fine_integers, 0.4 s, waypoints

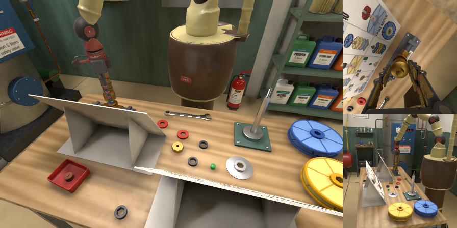R 507 -246 133, 0 0 -100, -65 -76 0, 52. Camera 929 341 580, -64 -39 -66, -50 87 -3
50744,-24644,13346,-29466,10838,83,5193

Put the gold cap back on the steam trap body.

50778,-24658,13036,-29455,10848,13,4244
